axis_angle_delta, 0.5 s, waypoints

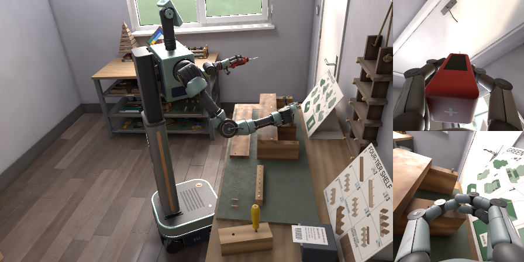R 665 -234 936, 64 73 -25, 76 -54 36, 0, tips 0 -9 130, 12 2 129, -12 8 131. L 590 270 1086, 100 -2 1, 2 65 -76, 35, tips 0 25 144, 12 -28 147, -12 -27 147. Base. Camera -308 -1622 1784, 23 83 -51, 94 -32 -10

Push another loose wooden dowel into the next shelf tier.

right position: 0.0 0.0 0.0; gripper: 1.3; thumb: 0.0 -0.8 0.0; index: 0.0 1.1 0.2; middle: 0.0 0.7 0.0
left position: 0.0 0.0 0.1; rotation: -0.53 0.85 0.00 0.1; gripper: 2.0; thumb: 0.0 -3.5 -1.8; index: 0.0 2.8 -0.9; middle: 0.0 2.6 -0.8
base: 0.0 0.0 0.0
